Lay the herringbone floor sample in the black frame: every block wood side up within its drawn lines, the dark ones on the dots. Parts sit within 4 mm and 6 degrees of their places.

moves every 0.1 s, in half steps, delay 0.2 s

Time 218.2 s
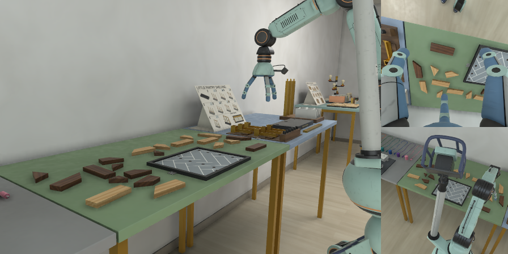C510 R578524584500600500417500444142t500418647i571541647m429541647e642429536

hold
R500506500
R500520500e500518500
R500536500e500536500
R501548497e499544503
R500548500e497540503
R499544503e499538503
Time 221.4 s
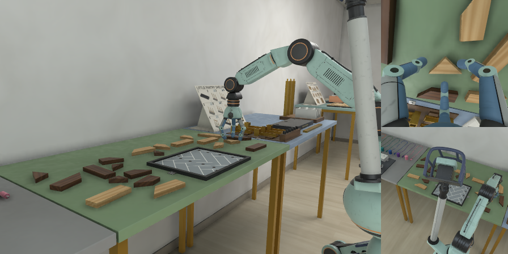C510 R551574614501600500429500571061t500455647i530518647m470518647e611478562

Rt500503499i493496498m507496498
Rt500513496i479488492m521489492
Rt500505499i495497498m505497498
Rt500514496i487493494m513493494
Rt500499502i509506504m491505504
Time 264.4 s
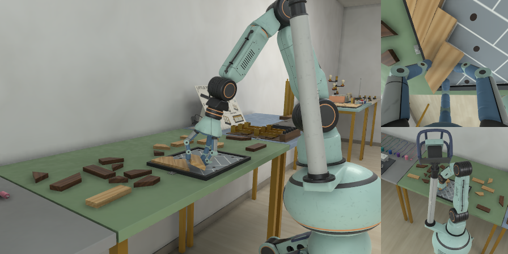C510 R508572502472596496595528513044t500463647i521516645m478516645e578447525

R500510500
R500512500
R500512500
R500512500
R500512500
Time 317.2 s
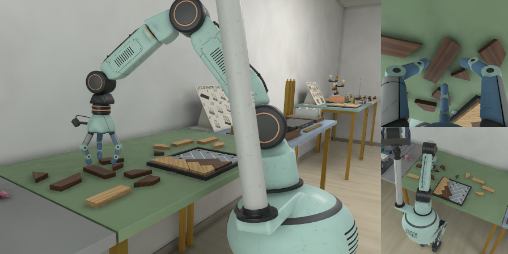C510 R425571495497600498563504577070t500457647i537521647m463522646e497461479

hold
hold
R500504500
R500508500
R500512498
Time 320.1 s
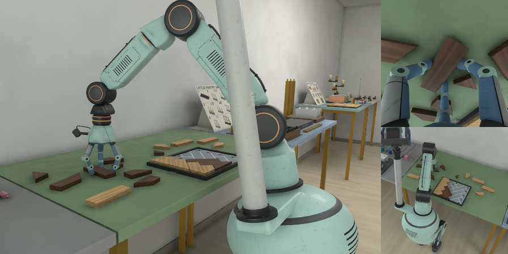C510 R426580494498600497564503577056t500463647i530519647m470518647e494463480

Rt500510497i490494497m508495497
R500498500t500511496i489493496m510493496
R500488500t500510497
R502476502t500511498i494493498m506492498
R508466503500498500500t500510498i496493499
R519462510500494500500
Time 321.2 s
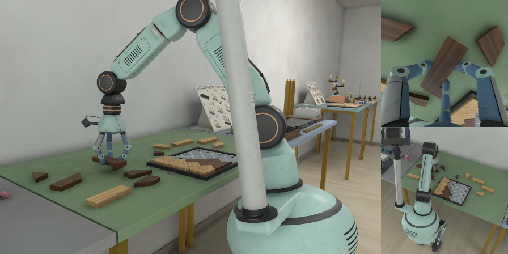C510 R436571499498600498555503583047t500464647i524517645m476517645e504457480

R619500564494462497500
R617500564488462497500
R620500566484462498500
R620502568482462500500
R615502564482462500500
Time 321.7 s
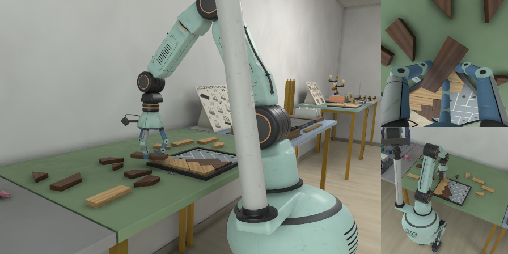C510 R467571515500600492524507597046t500464647i522517645m477517645e519450482

R605504557482466500500
R588506549484472502500
R558506532488482501500
R530504517492490499500
R511504507i497493498
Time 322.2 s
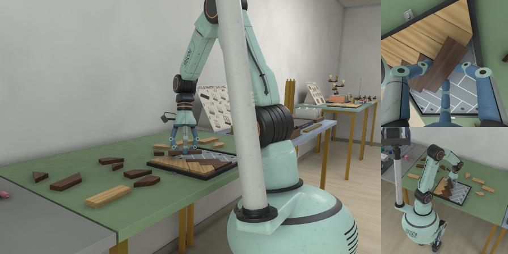C510 R497572530502597476491524597045t500464647i522517645m477517645e523451490

hold
hold
hold
hold
R498500498
R498502498498500500500
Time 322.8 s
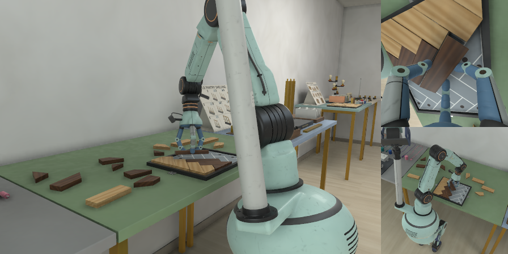C510 R501572533504596473487528595045t500464647i522517645m477517645e523452493

R496504498
R496504498
R498506498
R498508498498498500500
R498510500
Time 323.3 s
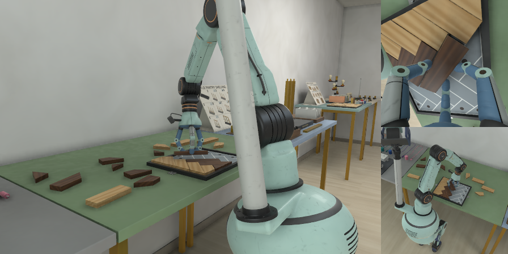C510 R500573532504596472487528595045t500464647i522517645m477517645e523453493

R500512500500500500500
R500510500
R500510500
R500508500
R500506500
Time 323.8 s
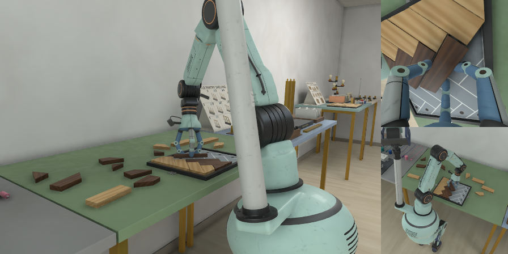C510 R500576532504596471487529595045t500464647i522517645m477517645e522454495

R500502498
R500500496
hold
R500500496i496494498
Rt500507498i500496499m500496499
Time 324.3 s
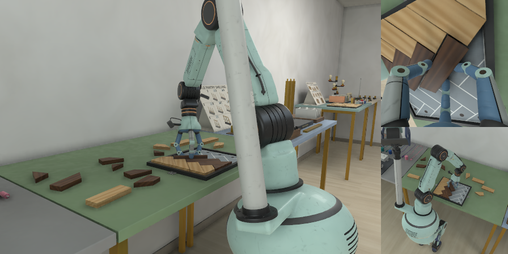C510 R499577532504596471487529595045t500464647i522517645m477517645e521454495

Rt500500499i507500501m493500501
Rt500496500i512503502m488503502
Rt500495500i513503502m487503502
Ri512503501m489503501
Ri509503500m491503500
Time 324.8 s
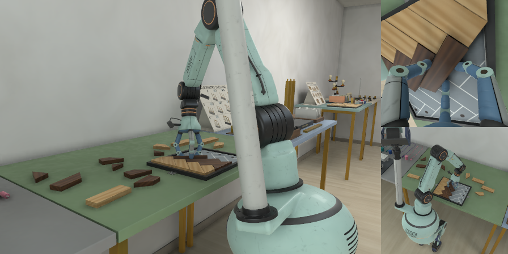C510 R499577531504596471487529595052t500462646i527518646m473518646e521454495

Ri507503500m493503500
Ri505503500
R500500500t500501500m497503501
R500496498m498503501
R500496496i501501501m500502501
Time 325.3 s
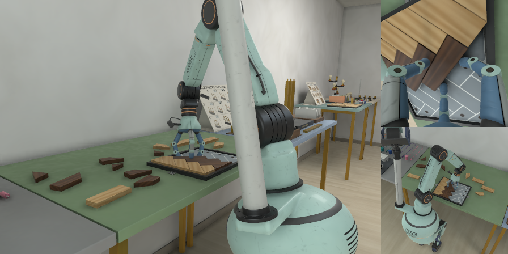C510 R499577531504596472487529595069t500459647i538520646m462520646e522454495

R499500494i497499500m502500500
Ri495498500m504498500
R500500500
hold
hold
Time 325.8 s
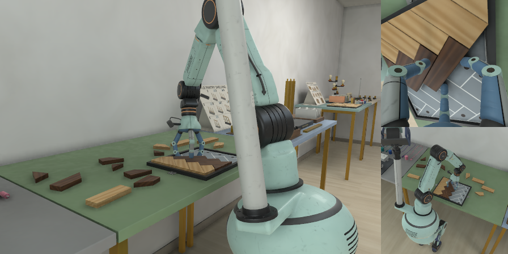C510 R499576530504596471487529595069t500460647i538521647m462522647e522453494

R500490502t500497500i501501500m499501500
R498478504
R496472500502502500500
R489472493506504499500i501501500
R465482474512510499500
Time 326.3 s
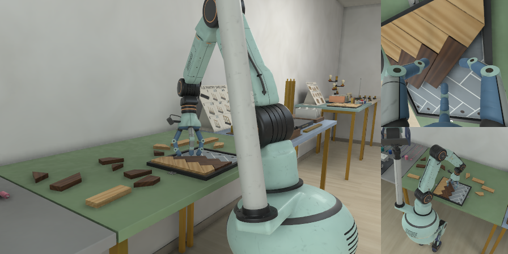C510 R499573531504596472487529595069t500457647i536521647m463521647e522453493

R437492454518520498500
R413498439522528498500
R397498424524532499500
R391498421522534502500
R389500421518536502500
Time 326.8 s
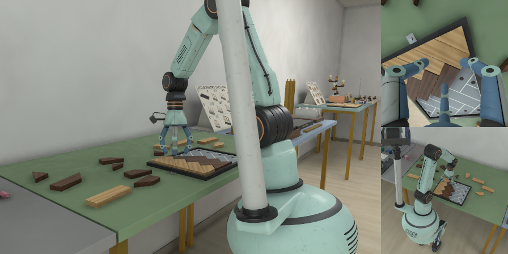C510 R484570520503599487504513599070t500457647i537521647m463522647e524449483

R387500420512536503500
R389500421506536503500
R387500420502536502500
R387502420500536500500
R385502422498536500500
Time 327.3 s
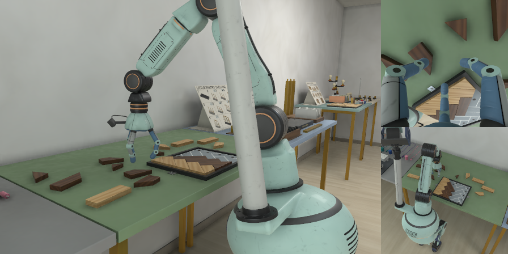C510 R454570499500600500536500593070t500457647i537521647m463522647e516450477

R387502422498536500500
R389502423498536498500
R389504423498536498500
R400512432498532498500
R417518442500526500500
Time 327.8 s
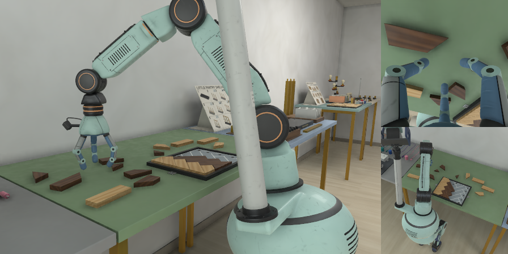C510 R423570478503600500565499576070t500457647i537521647m463522647e496460474

R446520462500518500500
R472516479498510500500
R489508495
hold
hold
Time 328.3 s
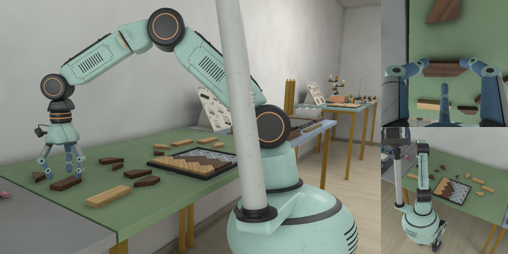C510 R407574467504600499577498563070t500457647i537521647m463522647e482472468

hold
hold
R500504500
R502510500502500500500
R502516500
R502518500
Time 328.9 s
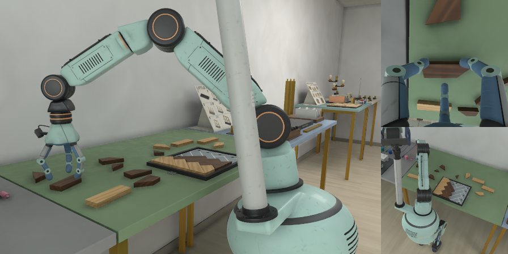C510 R407575467503600498578498563070t500457647i537521647m463522647e482472468

R502518502
R500514502m501499500
R500510500t500504499i495497499m505497499
R500506500t500505500i496497500m504497500
Ri496497500m505497500
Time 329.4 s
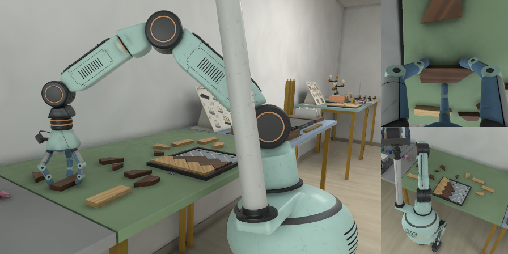C510 R407579467504600499578498563070t500457647i537521647m463521647e480473468

Rt500504500i496498500m504498500
Rt500505500i496498500m505497500
Ri496498500m501500500
Rt500505500i501501500
Rt500501499i497499499m505497498
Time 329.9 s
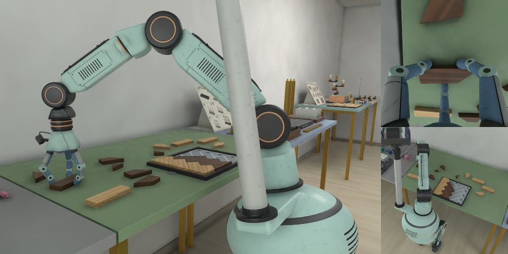C510 R407579467503600499578498563058t500463646i532518646m468518647e480474468

Rt500504499i492497498m511493497
Rt500506498i487494496m514491495
Rt500507498i489495497m513492496
R500498500i491498498m513492496
R500488500i493501499m512493497
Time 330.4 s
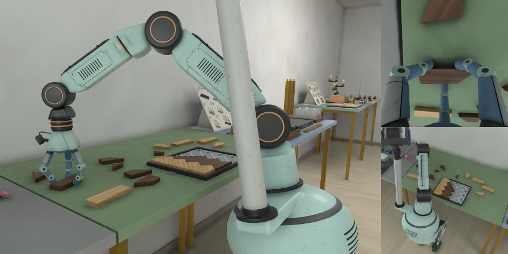C510 R407579467504600499578498563051t500466646i528514645m469518646e480474468

R500476500i493502499
R506466503500496502500i492502499
R515462510500490502500
R537470530500474500500
R560482552500458500500
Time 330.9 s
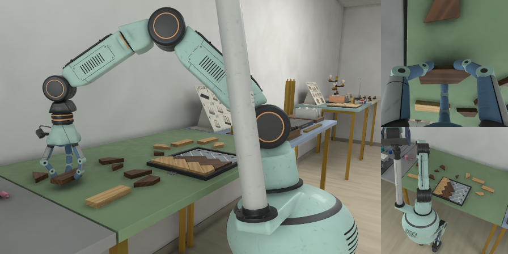C510 R408574468503600499576498565050t500468645i527514645m468518647e482471469

R582492570500444502500i492502498m513492496
R595498578500434502500
R603500583500428502500i493497498m513493496
R601500584500428502500
R601498584502428500500
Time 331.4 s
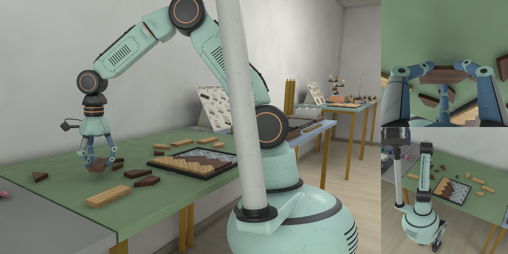C510 R428571484501600500537500593050t500468645i526514645m468518647e496460474

R599498582500430498500i493499498
R601500584498428498500i493501498
R599500584494428499500m512492496
R604500585490426499500
R602500586488428499500i493501498
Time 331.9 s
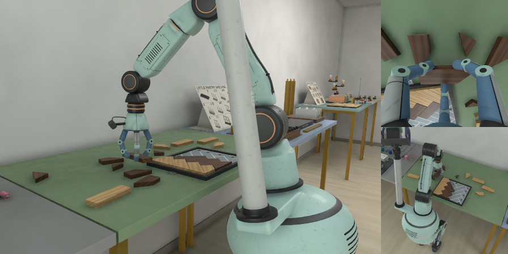C510 R456571507499600498471502596049t500468645i527512645m469518647e514451479

R602500588488428501500
R597500584486432503500i493502498
R588500575486438503500
R573502563488448503500
R549502543492464503500
